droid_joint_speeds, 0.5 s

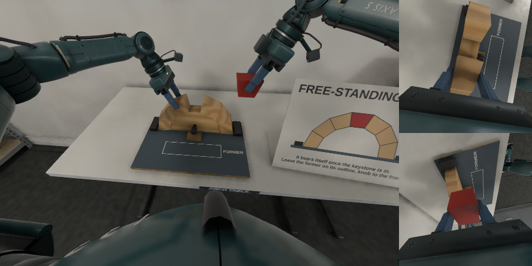R joints 109 34 -95 78 -58 81 -44, 528 -101 249, 0 43 -90, -100 1 0, 49. L joints 101 32 -105 68 124 -72 -60, 577 137 137, 0 -43 -90, -100 -1 0, 56. Torso joints 267. Base. Camera 109 6 454, 69 7 -72, 9 -100 0

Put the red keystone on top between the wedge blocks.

[-0.11, -0.85, 0.04, -0.85, -0.03, -0.01, -0.05, 0.64, 0.30, 0.21, -0.05, 0.36, 0.02, -0.12, 0.21, 0.34, -0.002, 0.000, 0.000, 0.000]
